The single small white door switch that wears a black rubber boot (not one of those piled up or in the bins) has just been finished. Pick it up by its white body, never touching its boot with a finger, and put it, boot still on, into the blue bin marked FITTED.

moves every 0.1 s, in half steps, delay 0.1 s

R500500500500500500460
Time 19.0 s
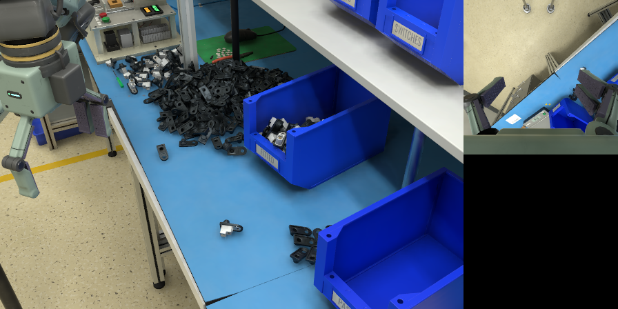C537 R444593374500600500536500593120e424575451

R505504505500498500460
R512512511500492500460
R523524523500484500460
R532534532502476499460
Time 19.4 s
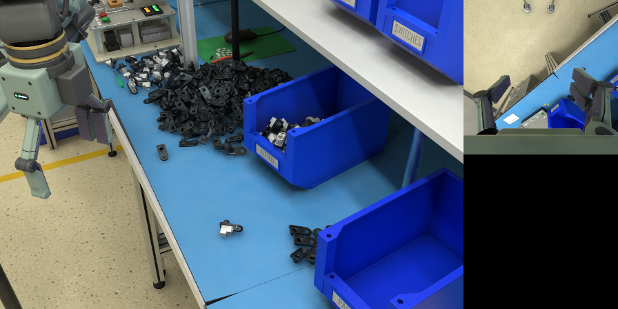C537 R446594375500600500533500594102e424576451

R546546543502462499463
R555556553504446499500
R561562560503434497500e476522534
R561566560503426495500
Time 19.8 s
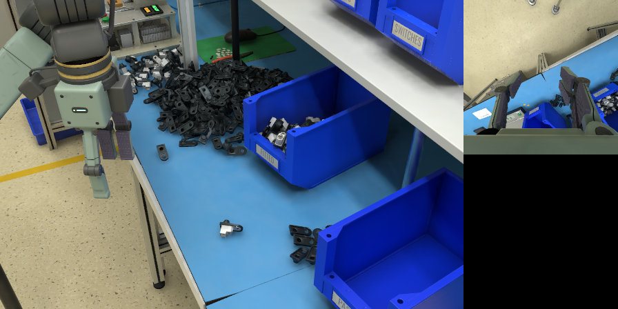C537 R456605385500600502502498600065e421580457

R561568560503420495500e481522528
R560570558505416495500e483516521
R558570556505416495500
R558574556504412493500
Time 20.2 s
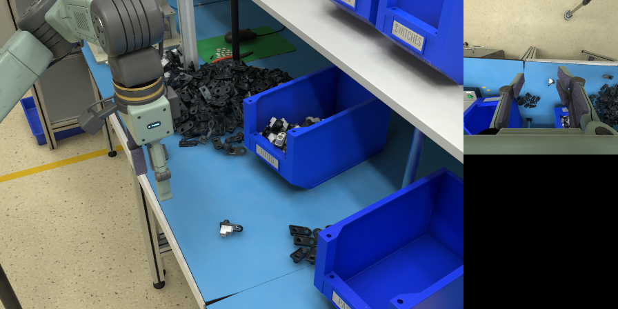C537 R468619397501600505448496585061e417584463

R555576555504414491500
R555578553504418491500
R552582552504422491500
R549584548502426491500
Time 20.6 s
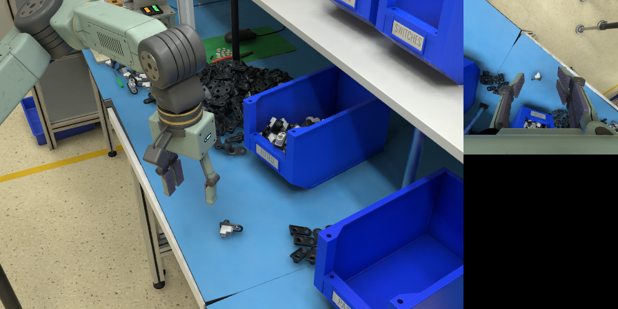C537 R480635408502600508408499540061e414586466

R541588542502438491500
R536594540502446493500
R527586530503464495500
R518568520501482496500
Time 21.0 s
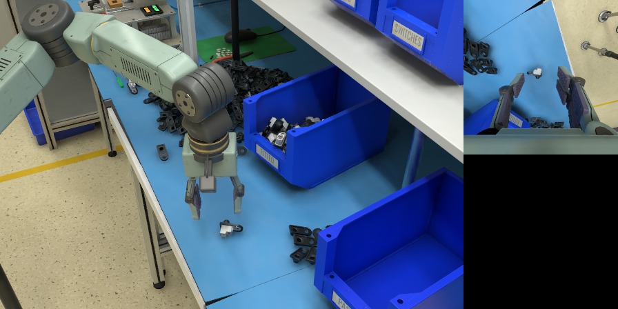C537 R488654417502599511400503498061e415591467

R509544510
R504526505
R502516501
R500508500
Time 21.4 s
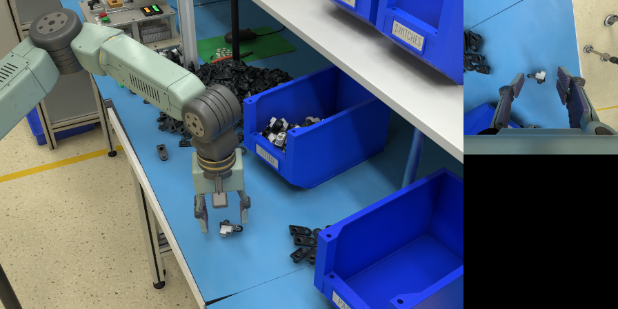C537 R490662419503599511400504494061e417596468

R500504500
hold
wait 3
R501508502500496500469
R501518504500492500500
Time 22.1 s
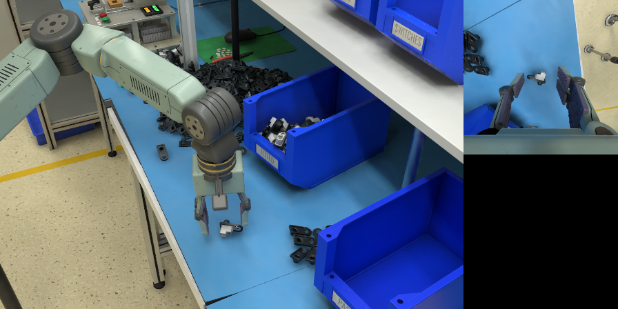C537 R490663419504599511400504495061e417596469

R501526504501490502500
R501528504501490502500
R501528502500492500500
R501526502
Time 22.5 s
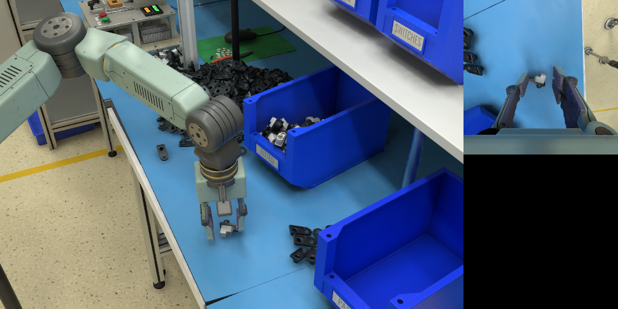C537 R490668420502599511401503488040e418598468

R501520502
R501512502
R500508500
R500504500
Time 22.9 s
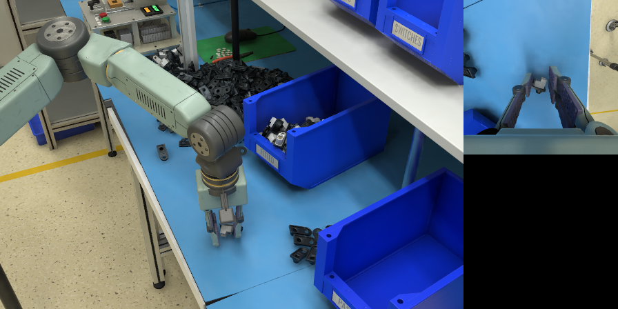C537 R490672420502599511401504487030e418600469

R500502500
R500500500500500500489
hold
R500500500
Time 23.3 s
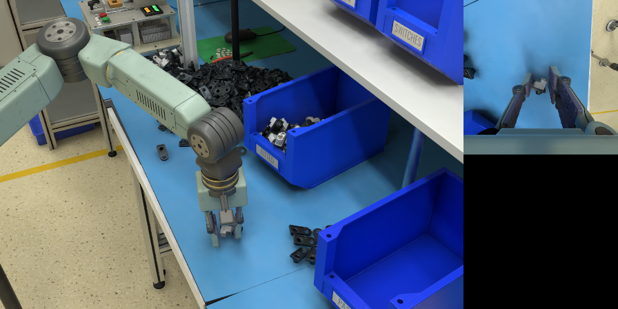C537 R490673420502599511401504487029e418600469

hold
hold
hold
hold
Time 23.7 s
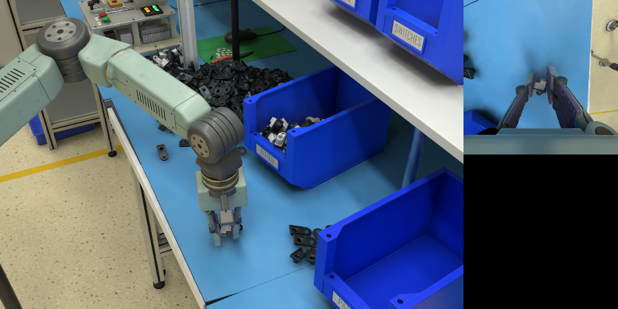C537 R490673420502599511401504487021e418600469

hold
R500488500
R499472498501498498500
R500452500502480491500
R501438504503460482500
R503426512504436472500e473476508
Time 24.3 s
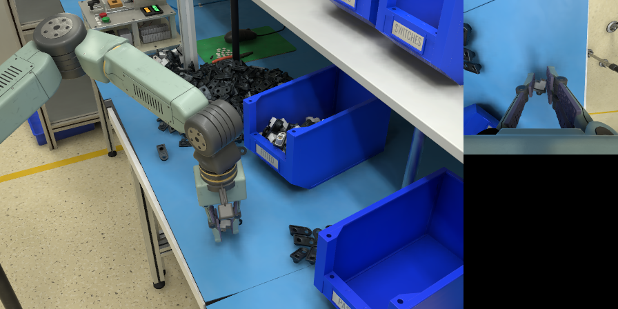C537 R490667420504599512402506481021e417597469

R503420518504420463500e466484514
R503426526501412458500e466502520
R505434532496412455500e465494516
R508442537491414453500
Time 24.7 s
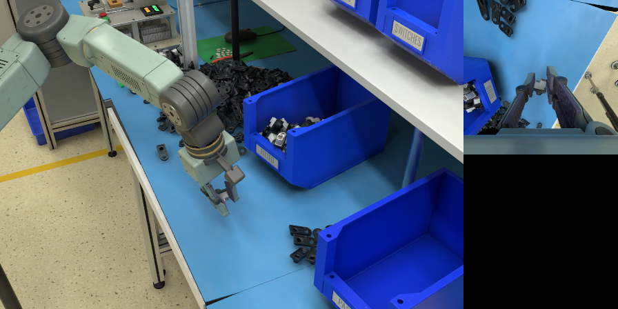C537 R491652424520596520428528437021e411593471

R508448543488416451500
R509454547483420449500e464518521
R510460551481420447500e468540528
R515464558476422444500
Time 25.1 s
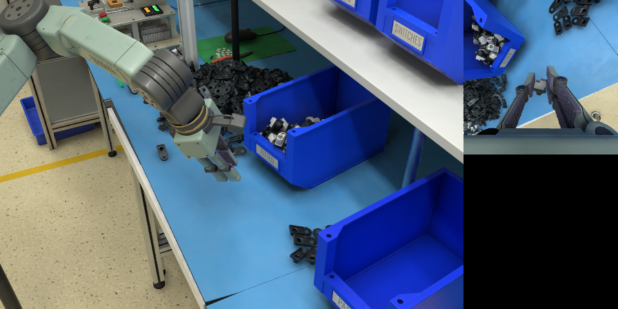C537 R492640432538588529489536407021e402592475

R518466562473426441500
R522470571468430440500
R528478577467434443500
R538488581472448452500
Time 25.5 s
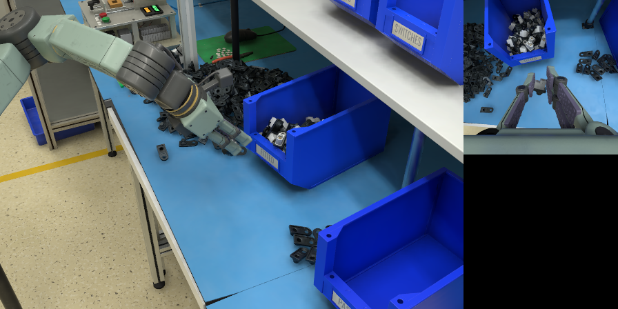C537 R496633445554576537548509413021e394599480

R539496572480468466500
R533502551491484482500
R522504527
R513504509
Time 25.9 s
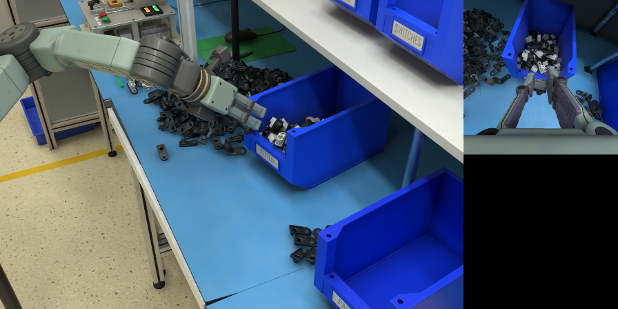C537 R503632459561567541568481429021e391608482

R507502504
R505500503
hold
hold
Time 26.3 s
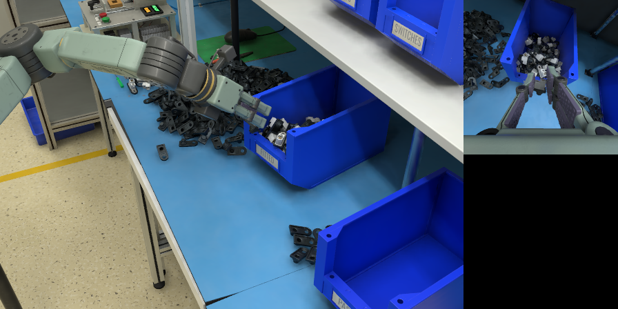C537 R505632461561567542568481429021e392608482

hold
R511500509
R526500518
R541504528
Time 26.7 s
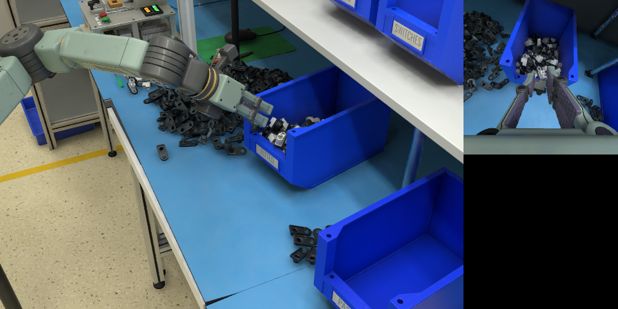C537 R507632462562567542568481429021e393608482

R550506536
R558514544
R564520548
R558530542
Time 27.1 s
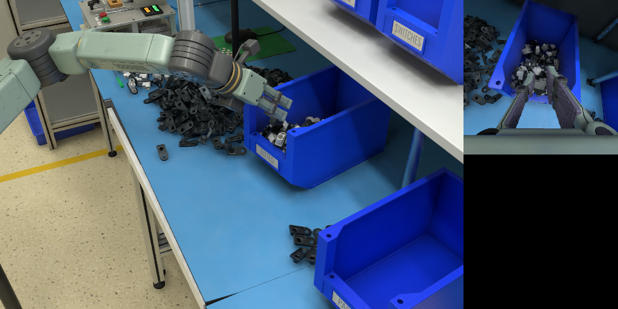C537 R518634470561567542568482429021e398610481

R547536532
R531534520
R518526512
R508516506
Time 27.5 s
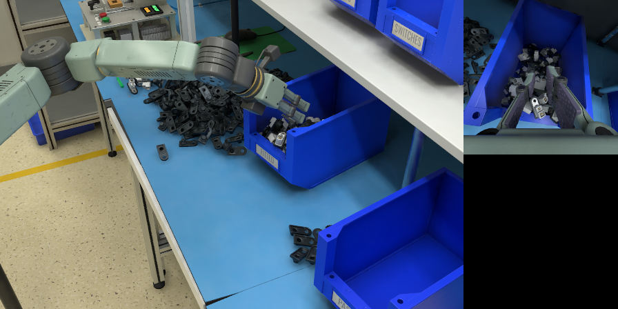C537 R526641476561567542568482429021e404614479

R503508503
hold
R500502500
hold
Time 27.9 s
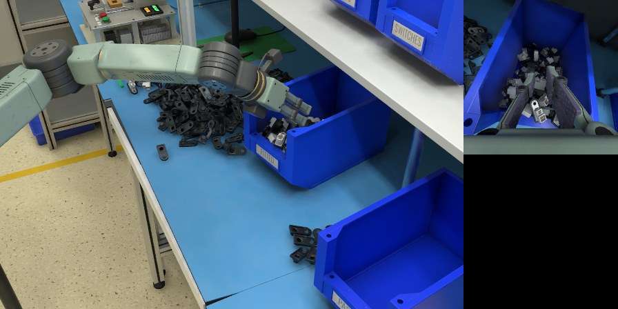C537 R527642476561567542568481429021e405615479

hold
R500500500500500500513
hold
hold
hold
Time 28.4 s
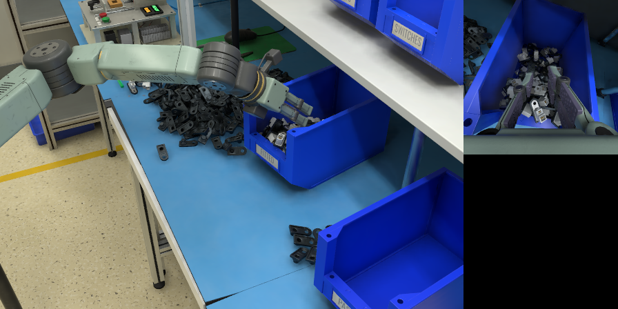C537 R527642476561567542568481429031e405615479

R498498499500500500506
R490490494
R482480487
R469468478
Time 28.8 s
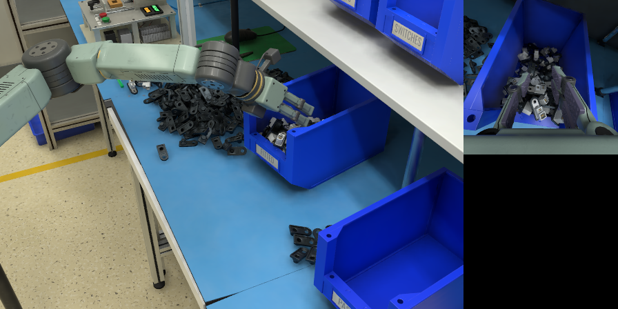C537 R526641475561567542568481429041e404615479

R458460470
R447452461
R440448457
R436448452
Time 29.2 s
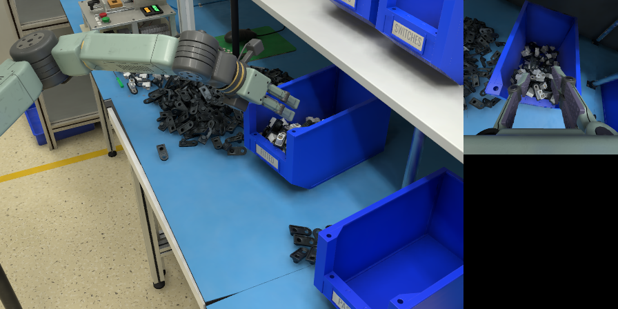C537 R517632469562567542568481429041e399611481

R434450452499500502520
R444458458
R455466465
R465476472500500500500
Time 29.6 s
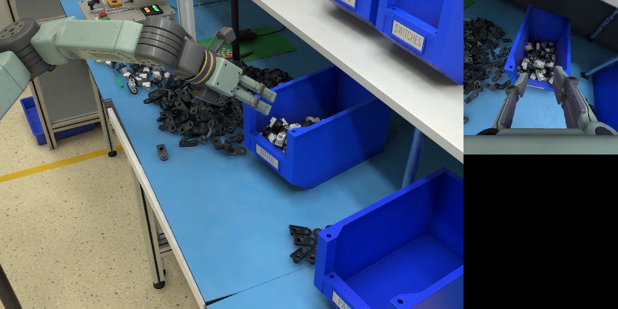C537 R504623460561567542568481429051e393605481

R476484482
R487492491
hold
hold
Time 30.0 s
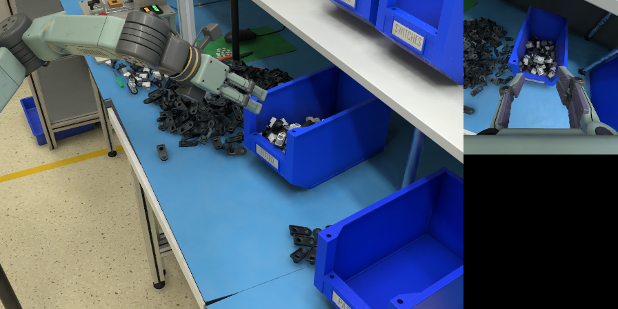C537 R499620456562567542568481429061e390602481

hold
hold
hold
hold
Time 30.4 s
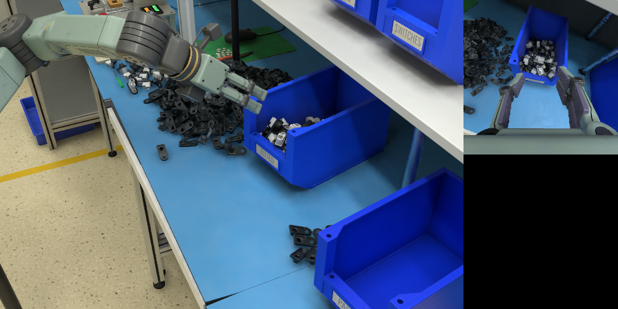C537 R500620456562567542568481429060e390602481

hold
hold
hold
hold
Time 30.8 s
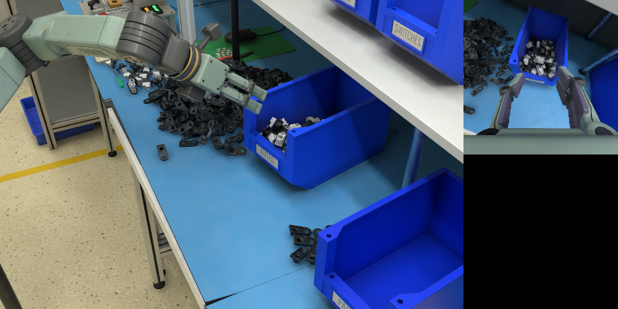C537 R500620456562567542568481429060e390602481

done
